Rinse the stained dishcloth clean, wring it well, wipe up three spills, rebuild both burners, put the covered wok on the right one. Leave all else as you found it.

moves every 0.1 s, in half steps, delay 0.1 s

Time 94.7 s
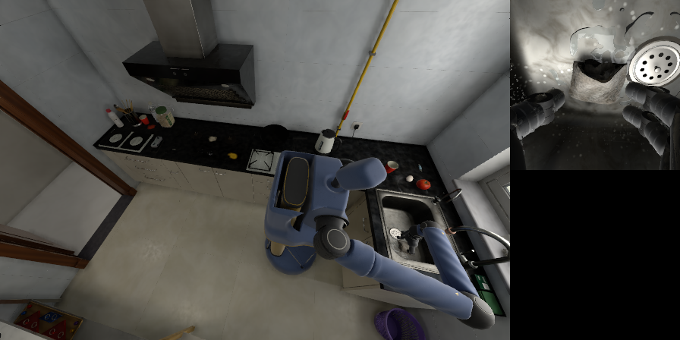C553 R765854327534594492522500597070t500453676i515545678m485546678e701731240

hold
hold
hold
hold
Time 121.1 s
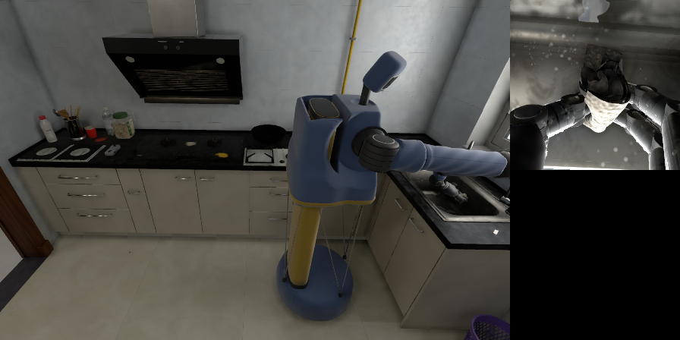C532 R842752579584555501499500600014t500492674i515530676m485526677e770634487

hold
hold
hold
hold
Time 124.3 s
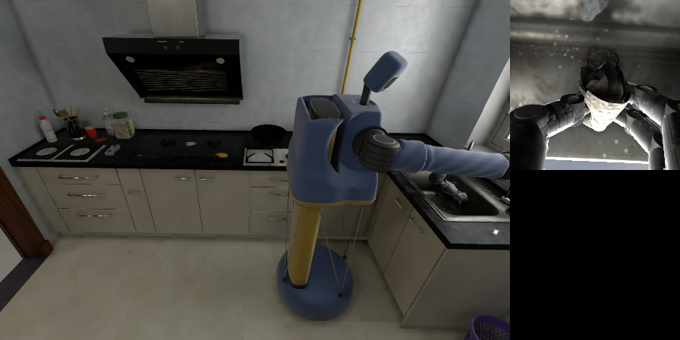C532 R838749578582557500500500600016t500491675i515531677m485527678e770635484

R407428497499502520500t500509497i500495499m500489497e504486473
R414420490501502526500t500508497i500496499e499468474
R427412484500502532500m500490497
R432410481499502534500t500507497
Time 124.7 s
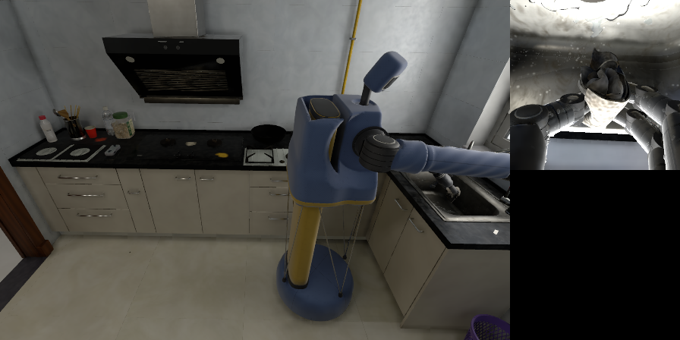C532 R819735576572569500500499600017t500490676i515532678m485527679e770630478

R438408479497502536500e501440466
R439410481499502534500i500496499e497406473
R438412479498502533500e492366484
R433412475498500533500e482342483
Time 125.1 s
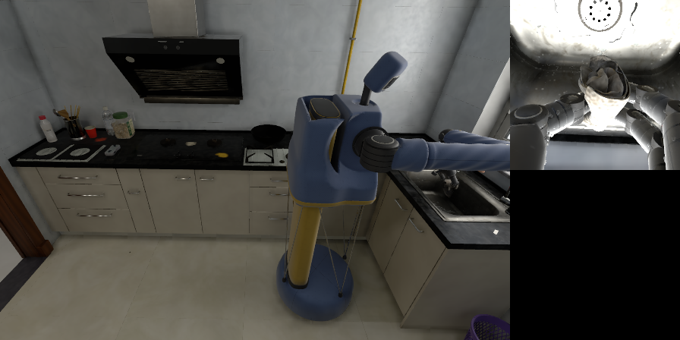C532 R806717572554584500501499600018t500490676i515532678m485527678e770616470

R431414469498500533500t500507497e471338478
R429420459500502532500m500491498e461344471
R425428449500502529500e451350466
R423434443501502526500e452384450
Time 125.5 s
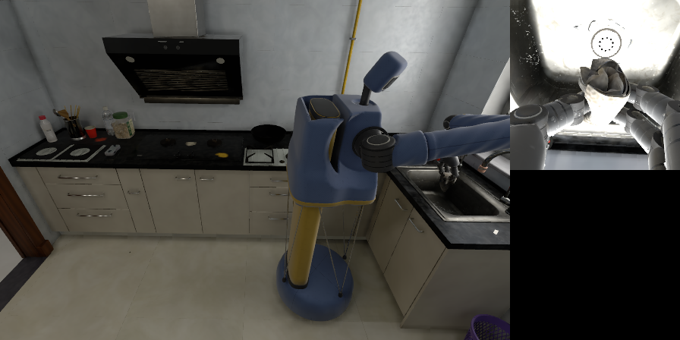C532 R792700564536593500501500600018t500489676i515533678m485527678e764582467

R423444436498502523500e462434432
R423450429499502520500e467464419
R422458427498502516500e469476415
R425458427499502513500e466478417
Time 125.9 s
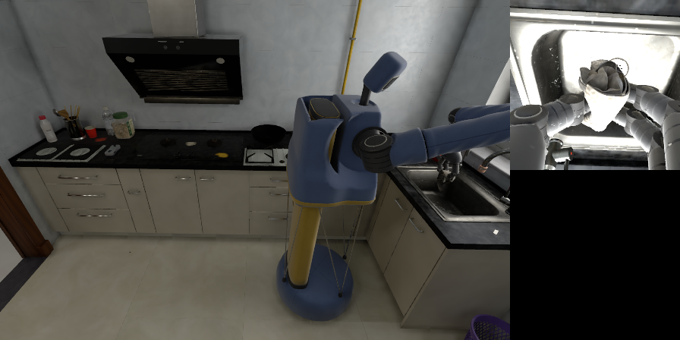C532 R776690550523597500502499600018t500489676i515533678m485527678e755564454

R434464438499502513500e468482427
R446472452499502510500
R467484472
R485494488498500504500
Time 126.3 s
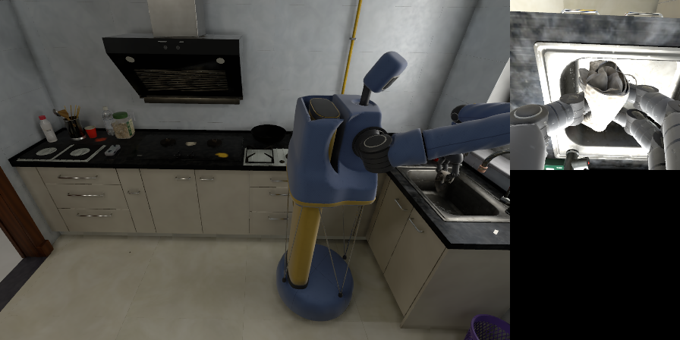C532 R763683538517599500503499600018t500489676i515533678m485527678e748559439

hold
hold
R497496502
hold
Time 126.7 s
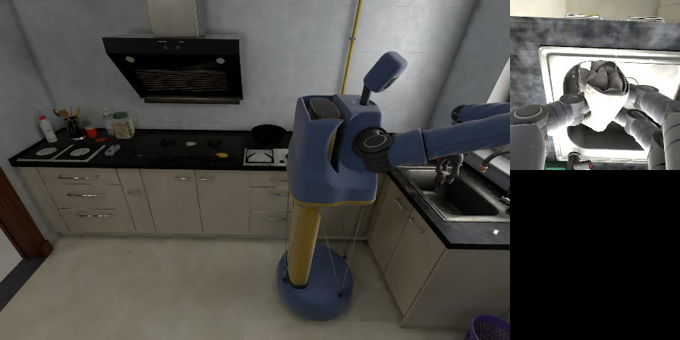C532 R763683537515599499503500600018t500489676i515533678m485527678e748559437

hold
R497496502
hold
hold
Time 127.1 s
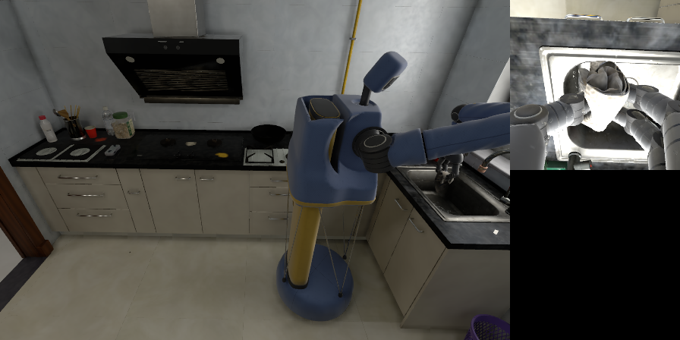C532 R762683537515599499503500600018t500489676i515533678m485527678e747559438

R497498502
hold
hold
hold
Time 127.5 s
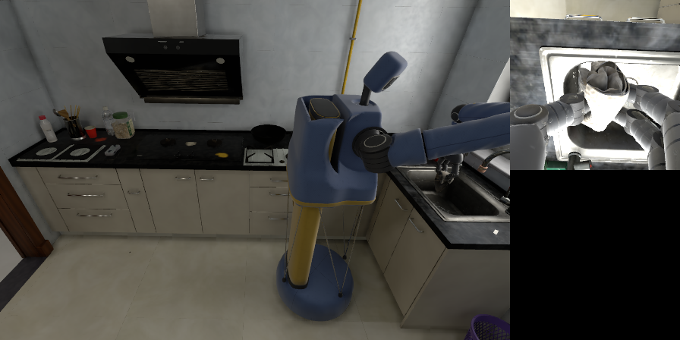C532 R762683537515599499503500600018t500489676i515533678m485527678e747559438

hold
hold
B499500501
B494500507
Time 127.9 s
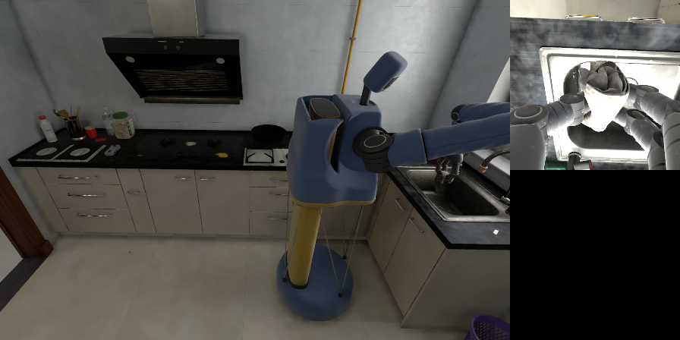C532 R762683537515599499503500600018t500489676i515533678m485527678e747559438

B484499517
B472498528
B461497539
B452496549
